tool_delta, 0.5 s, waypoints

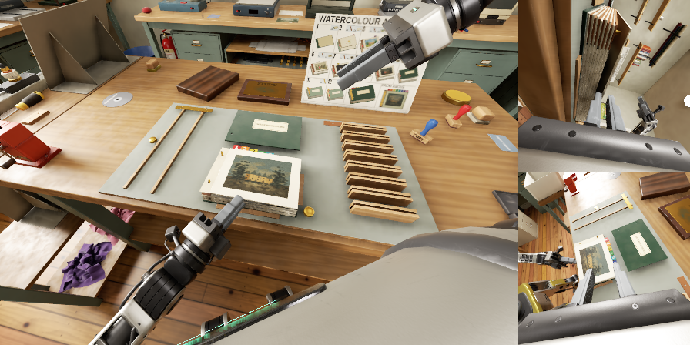R 155 154 337, -68 72 14, 30 9 95, 34. L -46 374 204, 59 -3 81, -7 -100 1, 10. Base. Head -20 52. Camera 434, 0 79 62, 100 0 0

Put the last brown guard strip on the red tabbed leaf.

R482559518491491565500 L485539456500500500500
